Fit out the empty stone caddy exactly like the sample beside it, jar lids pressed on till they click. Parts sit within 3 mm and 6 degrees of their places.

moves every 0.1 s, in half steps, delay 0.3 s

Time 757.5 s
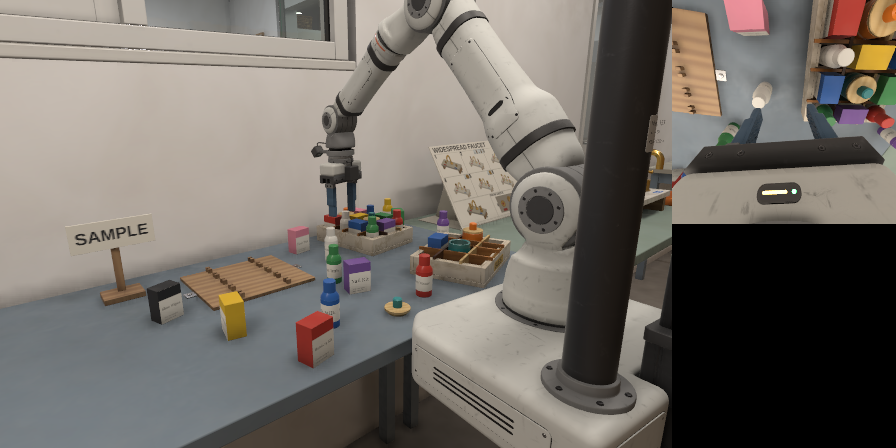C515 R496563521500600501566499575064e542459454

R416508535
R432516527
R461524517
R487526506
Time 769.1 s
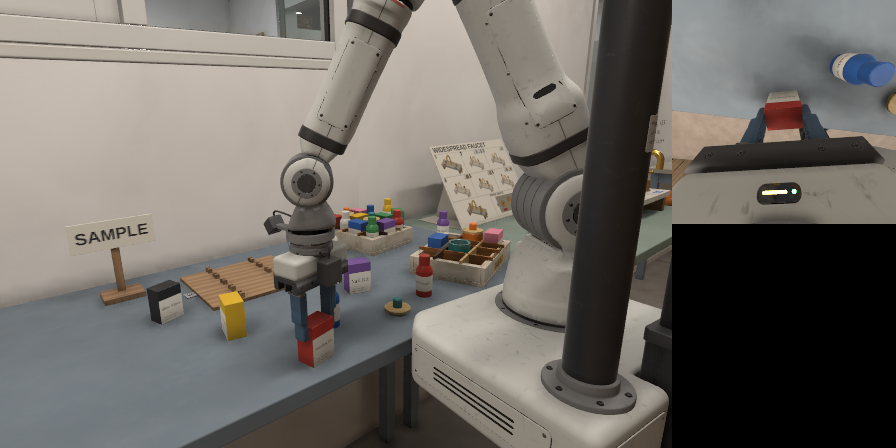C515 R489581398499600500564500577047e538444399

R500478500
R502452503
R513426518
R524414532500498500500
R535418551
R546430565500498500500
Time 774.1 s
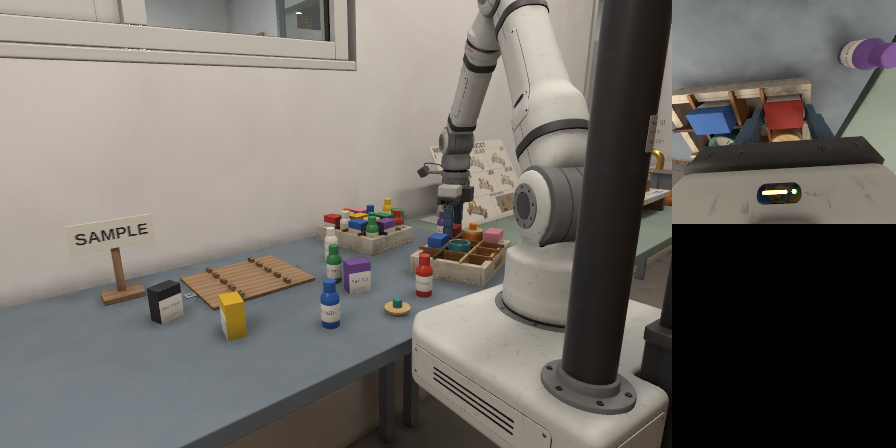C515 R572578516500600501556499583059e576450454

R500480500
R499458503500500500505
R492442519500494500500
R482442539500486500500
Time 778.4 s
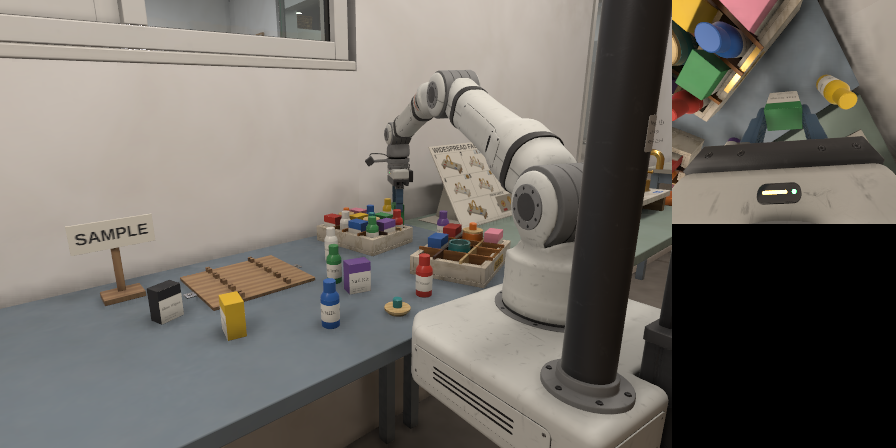C515 R545574578500600501496499600047e562493490

R528446415498518501500
R533460408497520499500
R535478404499520498500
R536490401499518498500
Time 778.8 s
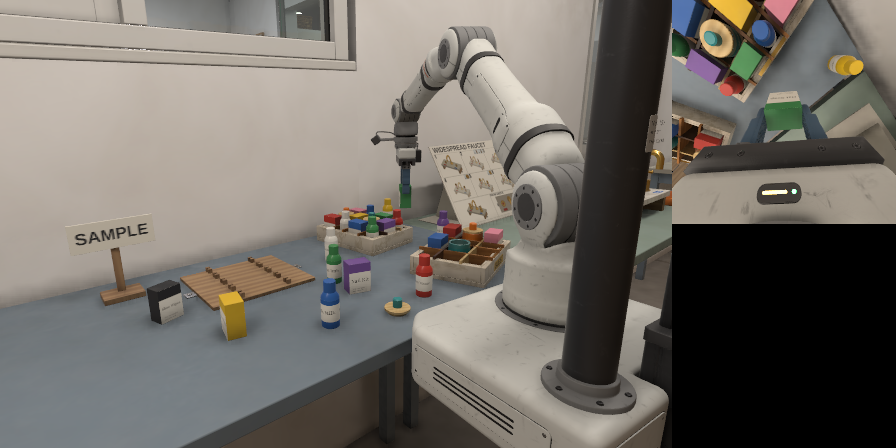C515 R551556562499600501509499600047e566469475

R535496399498518501500
R535498399498518501500
R535498399497518499500
R535498399499518498500
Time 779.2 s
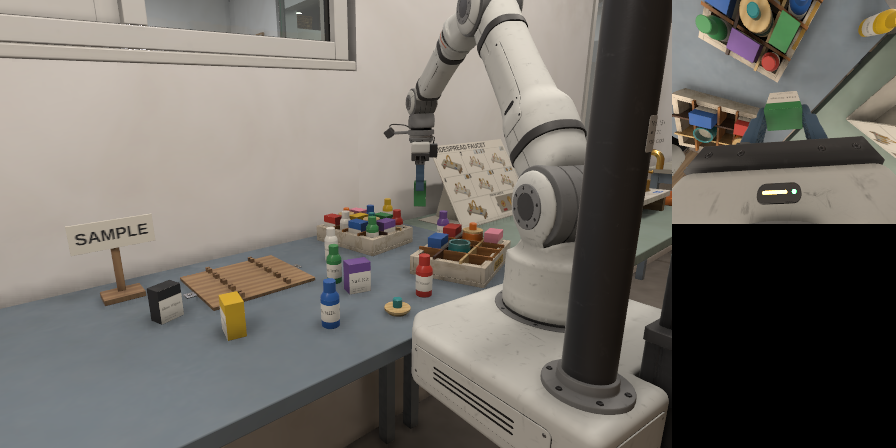C515 R558553541499600501524499597047e571453458

R535500399499520498500
R535498399498520501500
R536498401498518501500
R536500401499518498500
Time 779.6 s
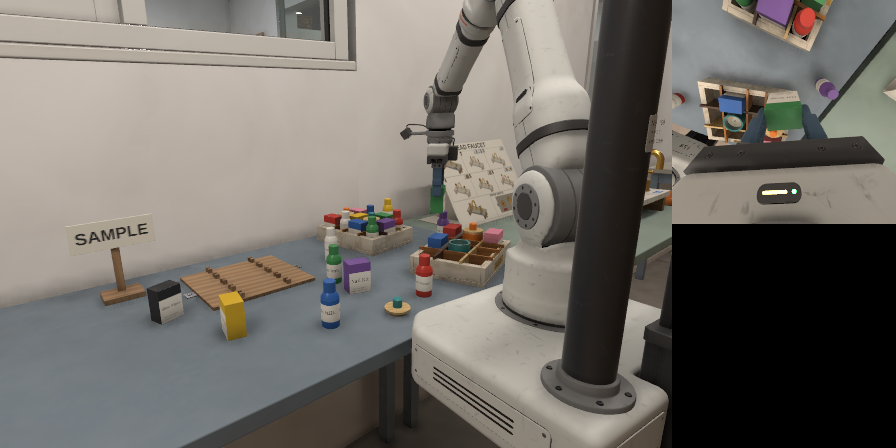C515 R566554519500600501537499593047e575443442

R533500400499518498500
R534498402498518501500
R532498410498512501500
R526502423499508498500
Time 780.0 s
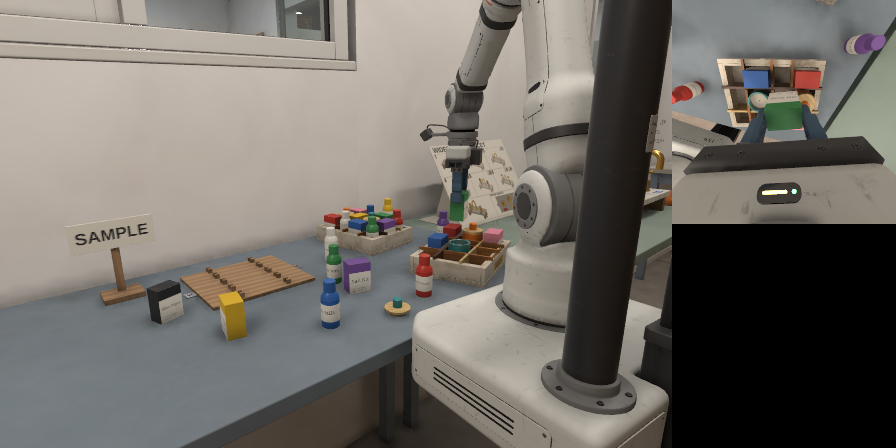C515 R573554497500600501550499587047e578437424

R516512453
R508518481
R502514499
R500506500
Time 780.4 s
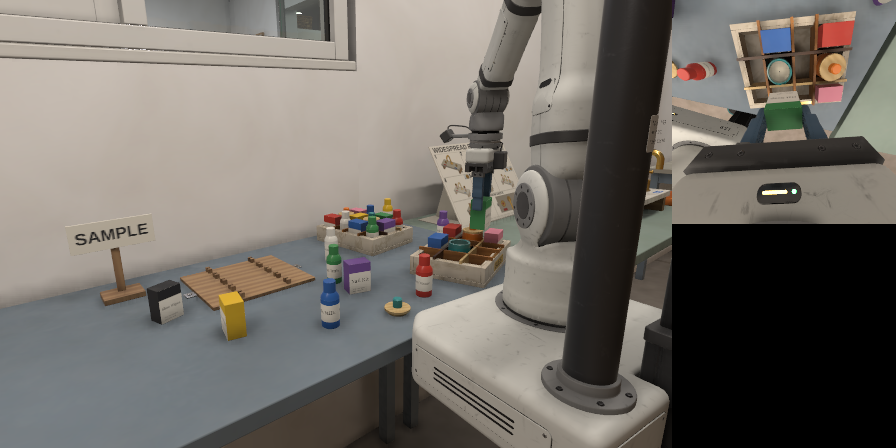C515 R579555480500600501556499583047e580435411

hold
hold
R500520500501500502500
R499542498
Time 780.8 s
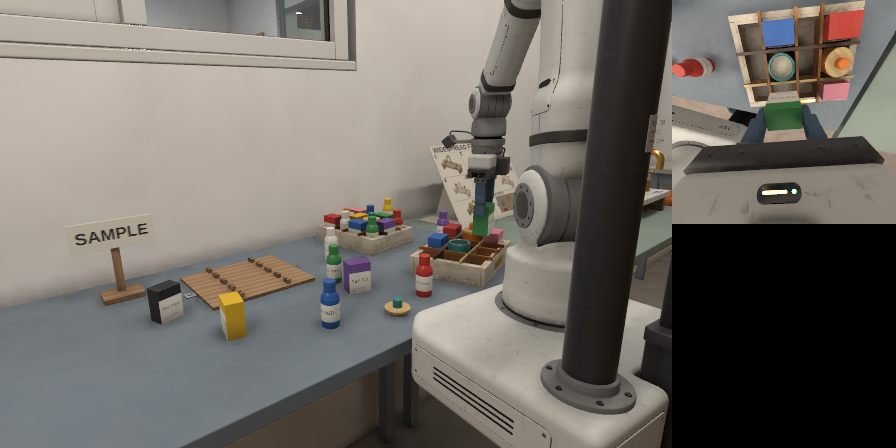C515 R579557480500600501556499583047e580435412

R500558500
R500566500
R500564500
R500556500
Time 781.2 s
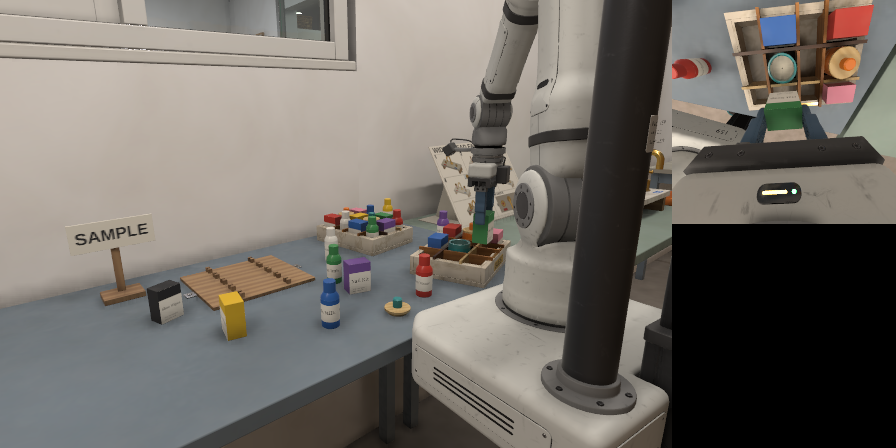C515 R579563480499600501556499583047e580436416

R500540500
R500526500
hold
hold
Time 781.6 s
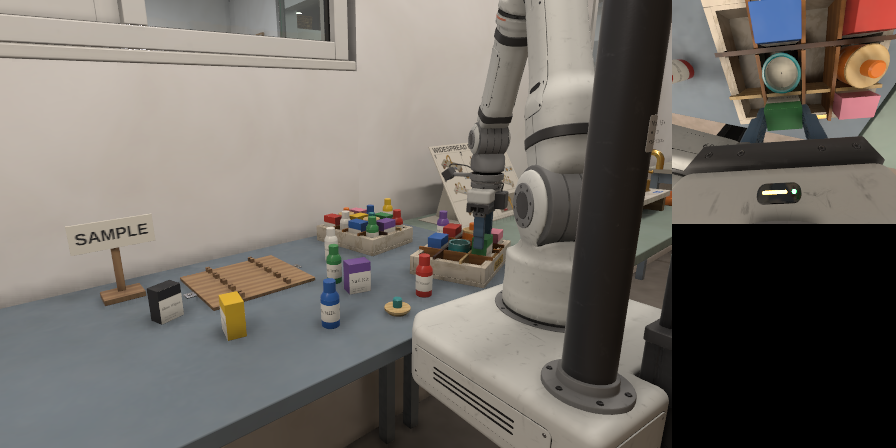C515 R579577480499600501556500583047e580439431

hold
R500502500500500500512
hold
R500500500
hold
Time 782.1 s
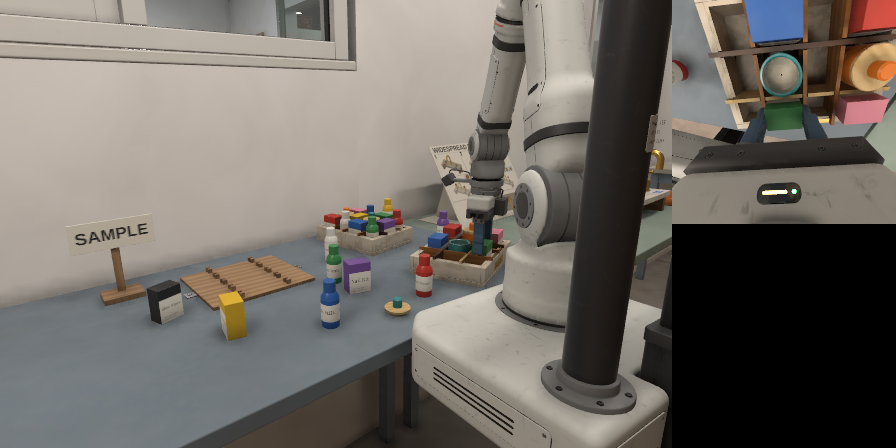C515 R579578480499600501556499583047e580440433

hold
hold
R500478500
R497454499500500500505
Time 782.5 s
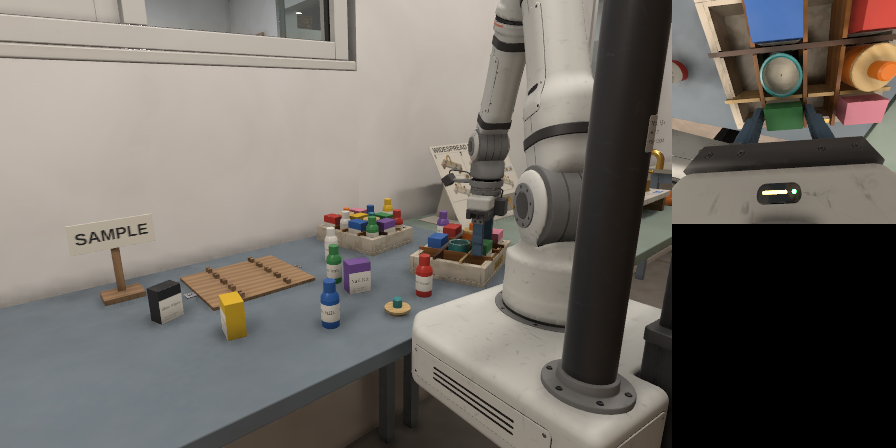C515 R579578480499600501556499583059e579440433

R482440494500504500500
R461440489500510500500
R431462483500516500500
R408486476498524501500
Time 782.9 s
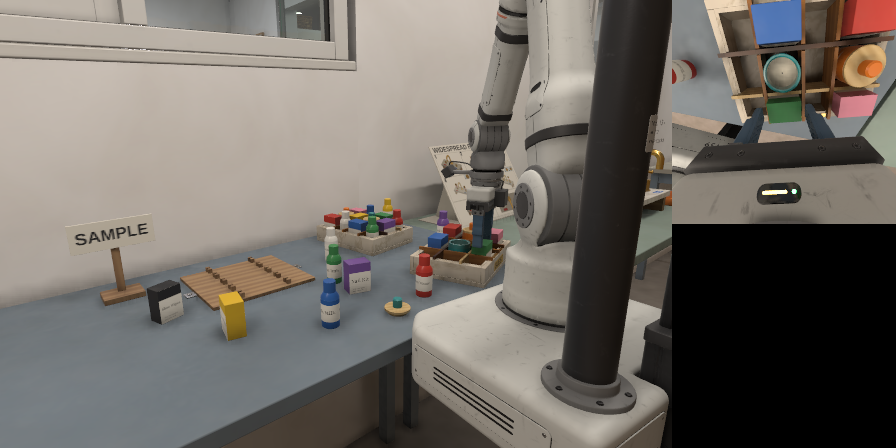C515 R578572480499600501556499583064e579438428

R396500474498528501500
R395502472498528501500
R394500471498528501500
R394500471499528503500
